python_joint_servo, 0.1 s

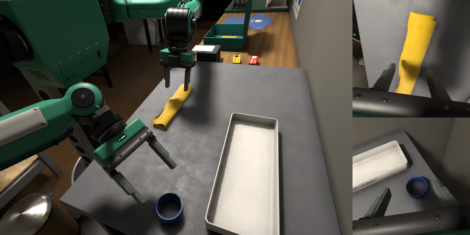R joints 66 64 -74 125 -153 78 79, 618 -336 82, 76 -20 -62, -26 -97 -1, 83. L joints 84 30 -83 109 91 -84 -10, 507 30 70, -6 -20 -98, 100 1 -6, 62. Torso joints 572. Camera 767 -495 417, -36 67 -65, 92 39 -10
right.servo_j([1.158, 1.118, -1.297, 2.174, -2.662, 1.358, 1.387])
right.gripper.move(0.083)
left.servo_j([1.458, 0.521, -1.456, 1.909, 1.589, -1.466, -0.178])
left.gripper.move(0.062)
torso.move(0.572)

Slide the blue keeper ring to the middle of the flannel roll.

right.servo_j([1.134, 1.116, -1.306, 2.138, -2.690, 1.318, 1.385])
right.gripper.move(0.082)
left.servo_j([1.434, 0.521, -1.467, 1.906, 1.573, -1.454, -0.181])
left.gripper.move(0.064)
